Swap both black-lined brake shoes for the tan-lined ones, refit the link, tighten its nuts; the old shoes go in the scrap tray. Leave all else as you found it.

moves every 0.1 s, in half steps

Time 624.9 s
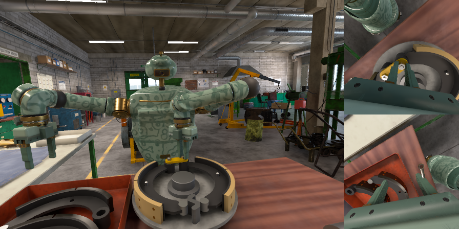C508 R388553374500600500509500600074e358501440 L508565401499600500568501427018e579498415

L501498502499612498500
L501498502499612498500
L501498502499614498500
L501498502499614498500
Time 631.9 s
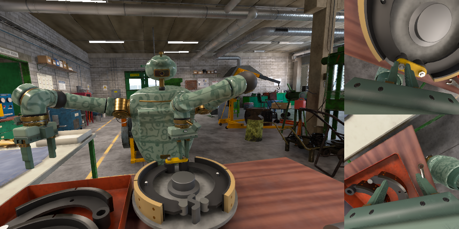C508 R388553374500600500509500600074e358501440 L508566401499600500403499477018e577492416

L500498500500610500500
L500498500499592498500
L501500502500458500500
hold
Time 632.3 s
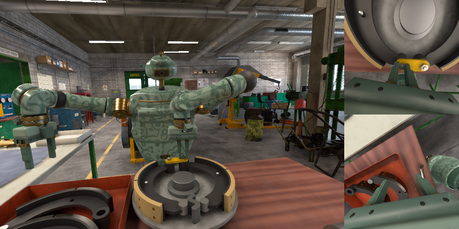C508 R388553374500600500509500600074e358501440 L508566401499600500400499492016e577491416

hold
hold
hold
L501500502500500500510
hold
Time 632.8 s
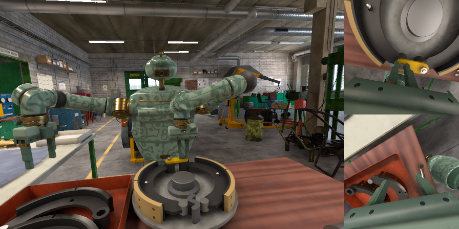C508 R388553374500600500509500600074e358501440 L508566401500600500401500489026e577491416

hold
hold
L498492501
L499482502
L501466502
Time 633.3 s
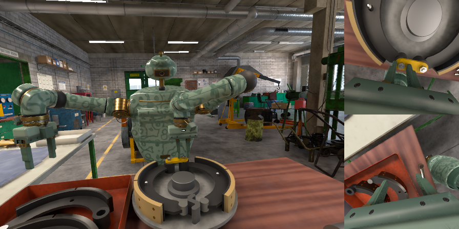C508 R388553374500600500509500600074e358501440 L508564401499600500401499489026e577491416

L500450500
L500448500
L501460502
L501476502
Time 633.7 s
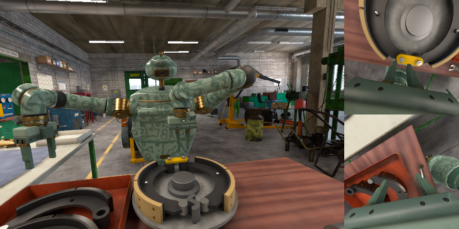C508 R388553374500600500509500600074e358501440 L508555401499600500401499489026e578486419

L500488500
hold
L501500502
hold
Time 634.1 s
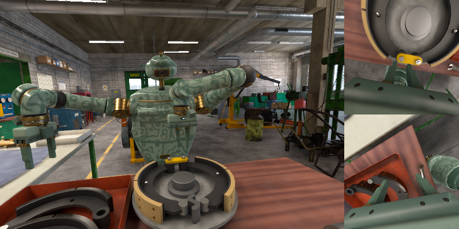C508 R388553374500600500509500600074e358501440 L508553401499600500401499489026e578485419

B498503500
B492512500
B485523499
B479532499
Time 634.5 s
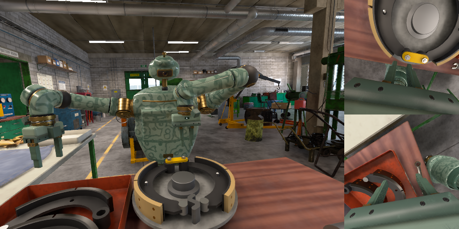C508 R394553379500600500510500600074e363501443 L514553405500600500401500489026e582485423

B476535499
B478533499
B483525499
B491513500
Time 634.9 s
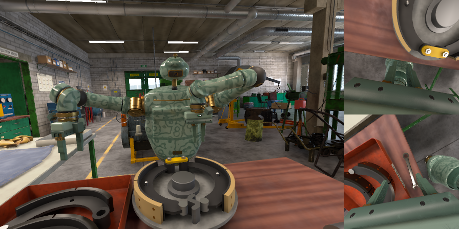C508 R406553389500600500510500600074e376501454 L526553415499600500401499489026e595485432

hold
hold
hold
hold
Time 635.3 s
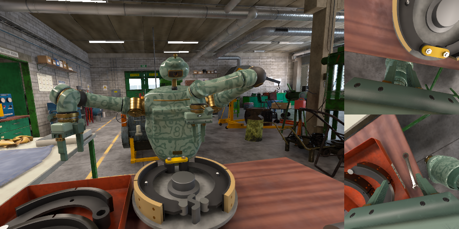C508 R406553388500600500510500600074e376501454 L526553415500600500401500489026e596485433

hold
hold
R509502510500496500488
R520506522500494500460
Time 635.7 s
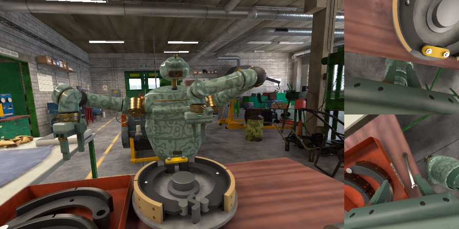C508 R407554390500600500508500600054e376501454 L526553415500600500401500489026e596485433

R535514536500488500465
R543532544500484500492
R534568534
R517598518499494498500
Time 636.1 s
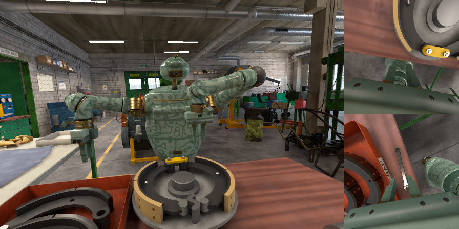C508 R414564397500600500500500600030e374504456 L526553415499600500401499489026e596485433

R506604507
R501588502
R501560502500500500500
R501536502
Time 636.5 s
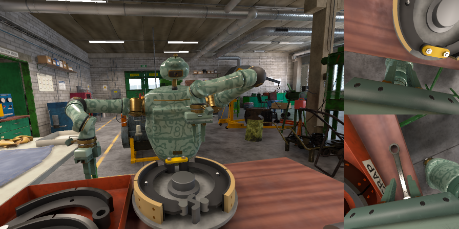C508 R415581397500600500499500600030e374511455 L526553415499600500401499489026e596485433

R500518500
hold
hold
hold
R502504501 L512498499500496500500
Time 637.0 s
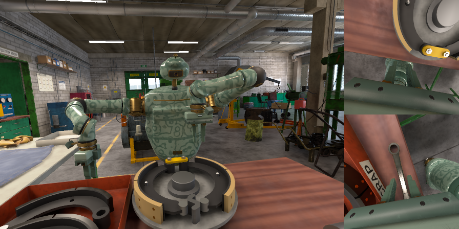C508 R415583397500600500499500600030e374512454 L526553415499600500401499489026e596485433

R502512501 L526498495500490500500
R502520501 L546500488500484500500
R502524501500502500500 L566500482500478500500
R502520501 L587500477500468500500
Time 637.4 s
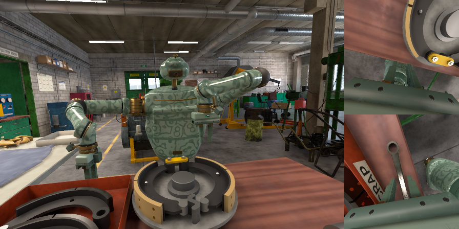C508 R415587397500600500500500600030e375513454 L535553412499600500402499478026e604486436

R501512502 L604498472500462500500
R500506500 L612498468500460500500
R500502500500500500470 L613500468499460498500
L615500467499458498500
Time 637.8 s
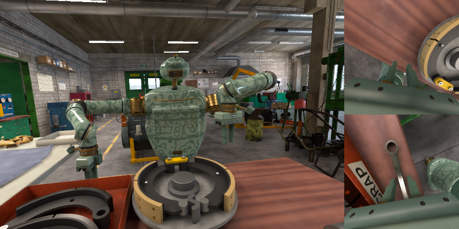C508 R415588397500600500500500600022e375513453 L558553405499600500413499451026e618490447

L615500467499458498500
R499490502 L614500470501458498500
R499476502e501486502 L610498471501460498500
R500450500 L596498472499466498500
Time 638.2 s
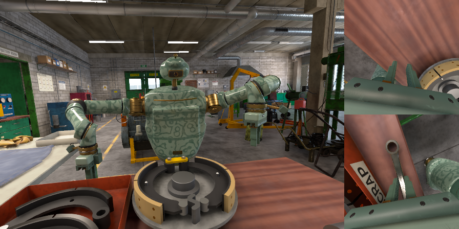C508 R415586397500600500500500600016e375512454 L582553397499600500432500427026e627493456

R502428499 L579498479499472498500
R500408500 L556500485499480498500
R502396499 L533498491499488498500
R519394493500494500500 L515498496
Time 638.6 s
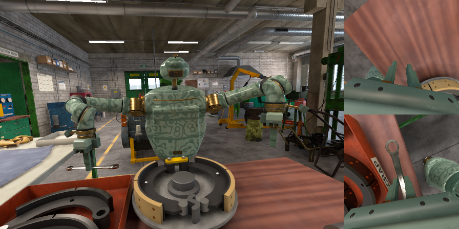C508 R415568397500600500500500600016e374507456 L595553394500600500444500417026e629495458

R541408485500484500500
R574444474501472502500
R598480463500464500500
R611498460500460500500e569468424
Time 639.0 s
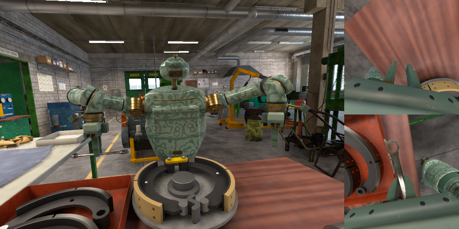C508 R429555391500600500481500598016e382499446 L595553393500600500444500417026e629495458

R613500457499458498500
R613500459498458499500
R613500459498460499500 L501500502
R611500460499460498500
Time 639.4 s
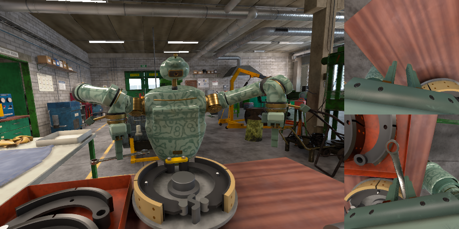C508 R453555382499600500453500588016e400494430 L595553393500600500444500417026e629495458

R606502461499462498500
R587510469498468499500
R562520477498476499500
R532524487
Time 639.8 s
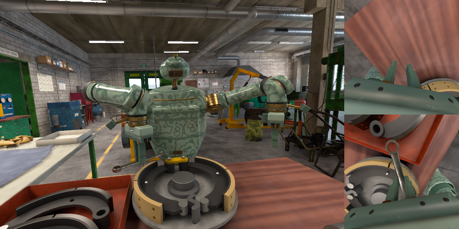C508 R472558375500600500433500575016e416495421 L596553393500600500444500417026e629495458

R509524495499496498500
R500514500
hold
hold
R499500502
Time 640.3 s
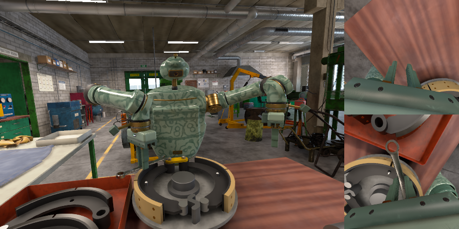C508 R473561374501600499432501573016e417497420 L596553393500600500444500417026e629495458

R501504502
R502508501500498500500
R507508502
R507508502502498499500
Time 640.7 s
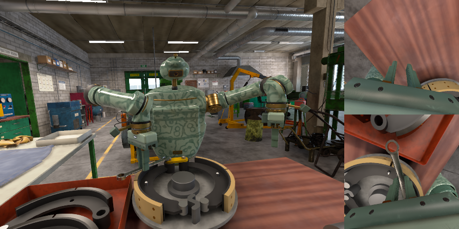C508 R474563375500600499431501573016e417498419 L595553393500600500444500417026e629495458

R505508503502496499500
R504508501
R504508501500496500500
R507504502500496500500
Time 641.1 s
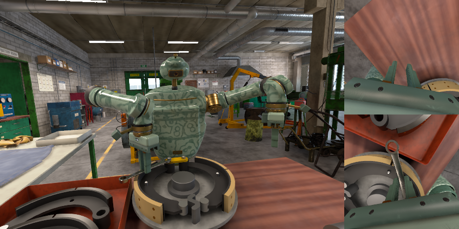C508 R475565375501600501430500571016e419499419 L595553393500600500444500417026e629495458

R507500502500494500500
R507498502500494500500
R506498500500496500500
R504498501
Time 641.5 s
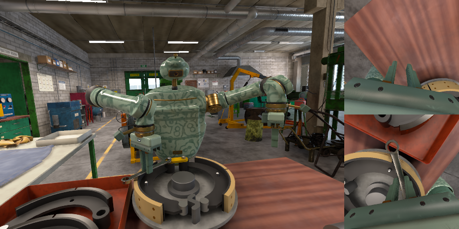C508 R476565375500600501427500568016e420499418 L595553393500600500444500417026e629495458

R501498504
hold
R500498506
hold
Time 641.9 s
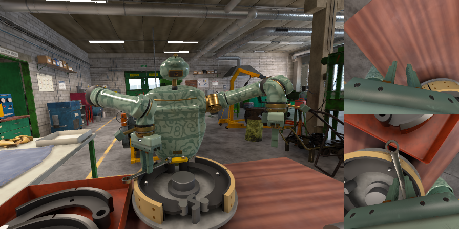C508 R477565375500600501427500568016e420499418 L595553393500600500444500417026e629495458

R497498505500504500500
R494498508500506500500
R494498510500508500500
R497498511500508500500
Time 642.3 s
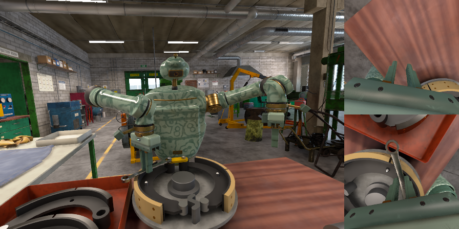C508 R476565376501600500430500571016e418499419 L595553393500600500444500417026e629495458

R497498513500508500500
R501498512
R503498512
R505498509
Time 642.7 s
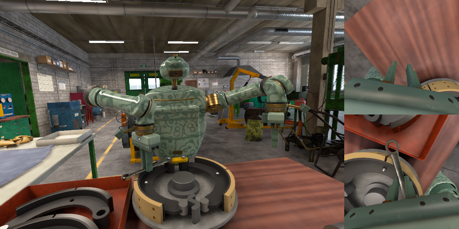C508 R476565379501600500433500574016e417499419 L595553393500600500444500417026e629495458

R505498509
R504498507
R502498508
R498498507500506500500
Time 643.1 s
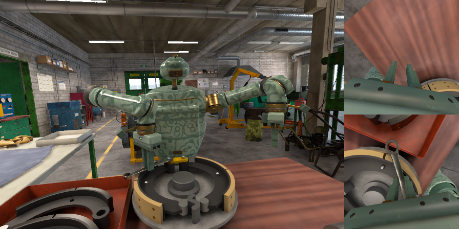C508 R477565380500600500433500574016e417499419 L595553393500600500444500417026e629495458

R494498510500510500500
R493498512500512500500
R493498512502512499500
R496498509502508499500
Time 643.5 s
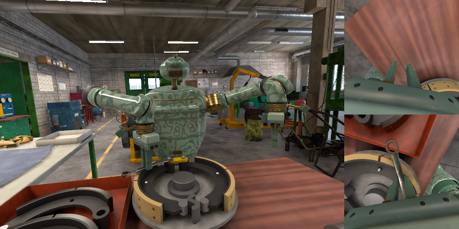C508 R475565382501600500440500580016e415499420 L595553393500600500444500417026e629495458

hold
hold
R492498515500516500500
R484498527499532498500
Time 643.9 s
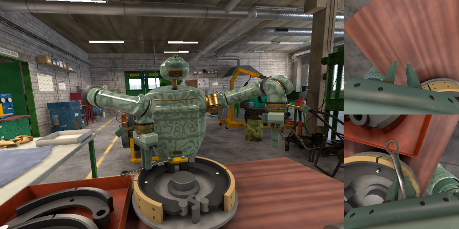C508 R474565383500600500445500583016e414499421 L595553393500600500444500417026e629495458

R482498534501538498500
R485498535502536499500
R489498536502534501500
R491498536502534499500
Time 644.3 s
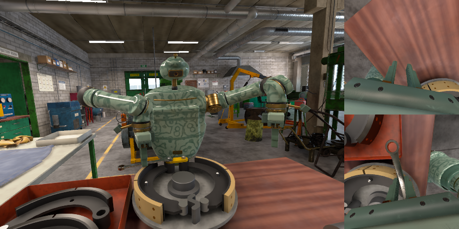C508 R471565389501600499471501596016e407500423 L595553393500600500444500417026e629495458

R493498537502534499500
R496498538502534499500
R498498540502534499500
R501498541502534499500
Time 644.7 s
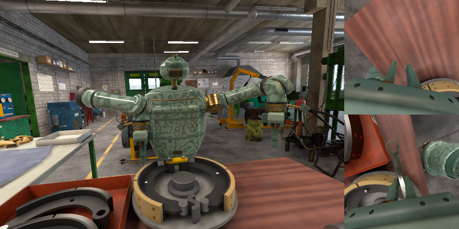C508 R469565397501600499499501600016e404501425 L595553393500600500444500417026e629495458

R503498541502534499500
R506498540502534499500
R509498541501534498500
R513498540501534498500
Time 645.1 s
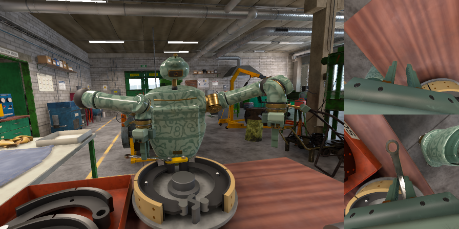C508 R470565404500600499527501596016e402502426 L595553393500600500444500417026e629495458

R515496540501534498500
R519496540501534498500
R521498540501534498500
R525498539499534498500
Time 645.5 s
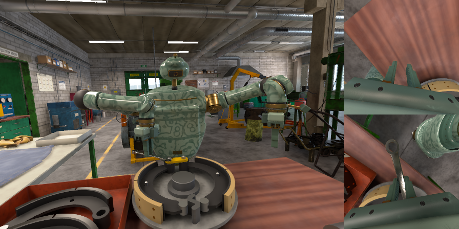C508 R473565410500600499553501585016e403503425 L595553393500600500444500417026e629495458

R526498536499534498500
R530498535501534498500e522500488
R532498535501534498500e521504486
R535498532501534498500e525508485 Le496492501
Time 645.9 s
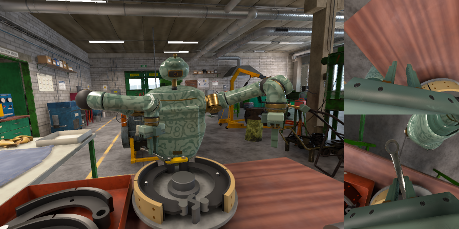C508 R477565416499600498575501566016e406503423 L595553393500600500444500417026e629495458

R539498531501534498500
R541498528501534498500
R544498525501534498500
R545498523501534496500
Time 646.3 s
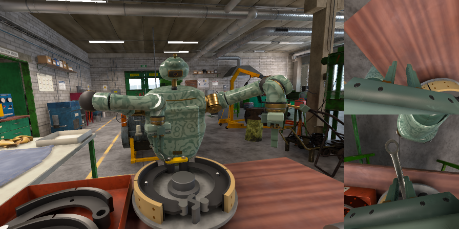C508 R483565420499600498590502543016e413504420 L595553393500600500444500417026e628494458

R547498521501532496500
R548496518501534496500
R551496513501534496500
R553496511501534496500
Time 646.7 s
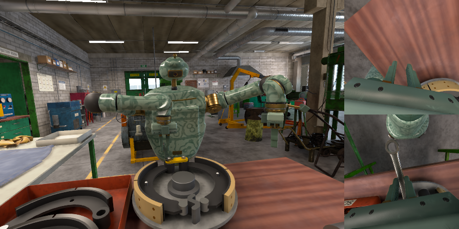C508 R490565422498600499599502516016e420506417 L595553393500600500444500417026e628494458

R553498506501534496500
R557498503499534496500
R558496499498536494500
R555496496498532494500
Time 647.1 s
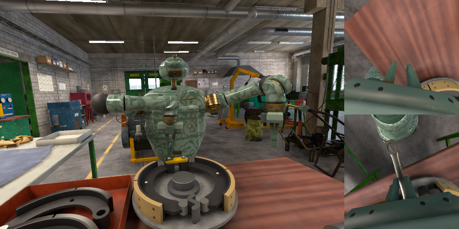C508 R497565423497600500599503488016e428508414 L595553393501600500444500417026e628494458

R545496496498520492500
hold
hold
R527496499498498492500
R524496498
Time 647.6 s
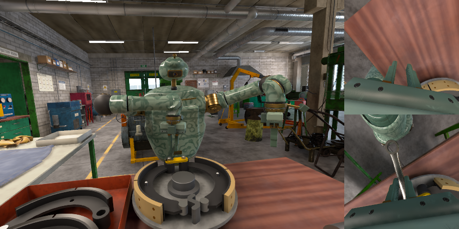C508 R499565423496600500598503479016e430508414 L595553393501600500444500417026e628494458

R520496499498500492500
R513496501
R504496501498496492500
R497496503498490494500
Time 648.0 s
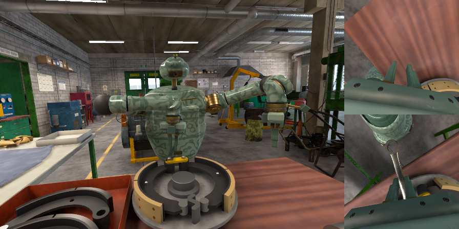C508 R499565423498600500598502479016e429509414 L596553393500600500444500417026e629494458

R495496503499488496500
R497498503499490498500
R498498509
R498498517
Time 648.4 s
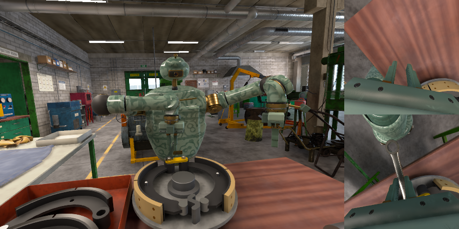C508 R498565424499600499599500484016e427509414 L596553393500600500444500417026e629494458

R498498523
R498496523
R500488515
R500482506
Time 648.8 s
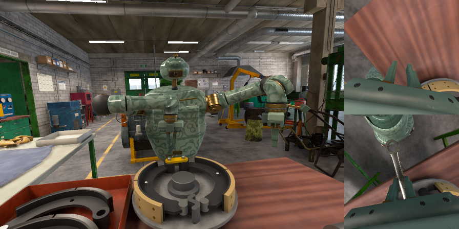C508 R497564428499600499599500484016e427509414 L596553393500600500444500417026e628494458

R499484504
R500490506500502500500
R499502504
R501512502
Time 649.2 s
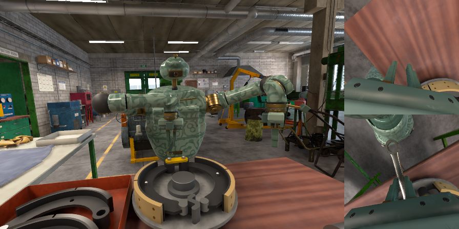C508 R497562428500600499599500484016e427508414 L595553393500600500444500417026e628494458

R501512502
hold
hold
hold
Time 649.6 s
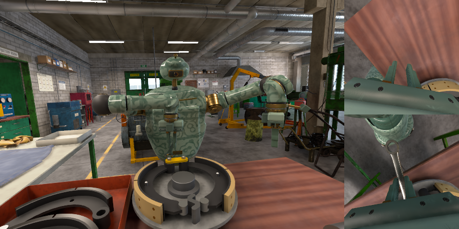C508 R497564429499600499599500484016e427509414 L595553393500600500444500417026e628494458

R498500499499498498500
R493502498498496499500
R491506498498494499500
R491506498498492499500
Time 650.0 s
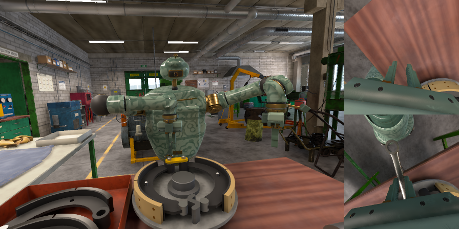C508 R496565428501600498599499487016e425509415 L595553393500600500444500417026e628494458

R491502498498492501500
R493500498498494501500
R495500497500494500500
R495498497500494500500
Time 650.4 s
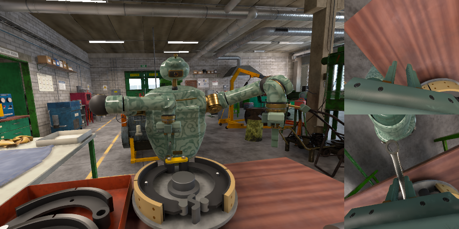C508 R495565427501600498600499492016e424509415 L596553393500600500444500417026e628494458

R497498497
hold
R501498498
hold
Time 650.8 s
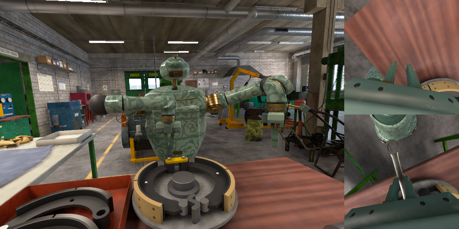C508 R495565427501600497600499493016e423509415 L596553393500600500444500417026e628494458

R504500499500502500500
R506500500500504500500
R508498500500506500500
R508498498500508500500
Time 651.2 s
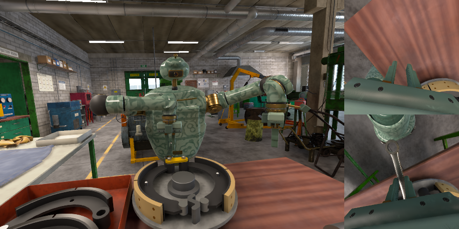C508 R496565426500600498599500489016e425509415 L595553393500600500444500417026e628494458

R509498495499508498500
R509498494499508498500
R506498492
R502500491
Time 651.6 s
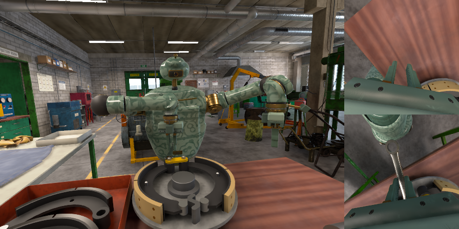C508 R497565424501600498599499484016e426509414 L595553393500600500444500417026e628494458

R502500491
R500498492
R500498494
R501498496498502501500
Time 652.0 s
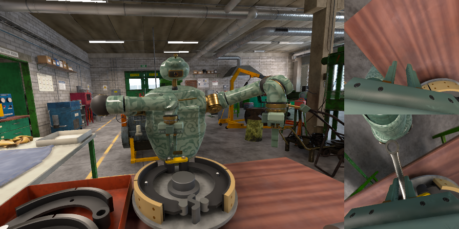C508 R498565423501600498599499485016e426509415 L595553393500600500444500417026e628494458

R504498499498506501500
R506498498500508500500
R506498498500506500500
hold
